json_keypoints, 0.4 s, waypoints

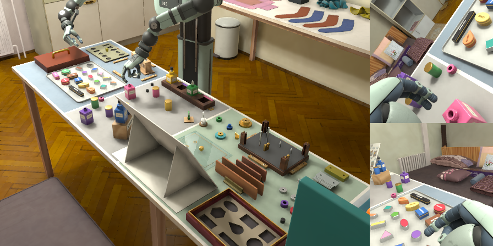R 437 -381 129, -15 80 -58, 99 17 -2, 14, tips 12 21 104, 13 58 106, 5 37 62, -9 34 55. L 545 77 102, 0 1 -100, -92 39 0, 52, tips 13 -7 104, 20 -72 105, 6 -72 105, -8 -34 55. Base. Camera 1749 1196 942, -69 -47 -56, -57 82 0
{"right": {"points": [454.9, -477.0, 198.4, 420.1, -384.0, 128.9, 453.7, -378.1, 128.3], "thumb": [12.0, 20.8, 104.2], "index": [12.8, 58.3, 105.8], "middle": [5.4, 36.7, 62.3], "ring": [-8.5, 34.1, 55.1]}, "left": {"points": [544.6, 76.7, 222.0, 511.5, 91.3, 101.9, 578.4, 63.4, 102.0], "thumb": [12.7, -6.7, 104.1], "index": [20.2, -71.9, 105.0], "middle": [5.6, -71.7, 105.2], "ring": [-8.4, -34.2, 55.1]}, "base": [0.0, 0.0, 0.000]}

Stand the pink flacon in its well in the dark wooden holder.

{"right": {"points": [454.5, -529.6, 185.2, 419.8, -436.6, 115.6, 453.0, -430.8, 114.9], "thumb": [12.2, 21.0, 104.2], "index": [12.2, 57.7, 105.0], "middle": [5.4, 36.8, 62.5], "ring": [-8.5, 34.1, 55.2]}, "left": {"points": [541.7, 68.2, 215.5, 508.5, 82.7, 95.4, 575.7, 54.5, 95.5], "thumb": [12.7, -7.4, 104.1], "index": [20.2, -71.3, 104.9], "middle": [5.5, -72.4, 105.2], "ring": [-8.4, -34.2, 55.2]}}
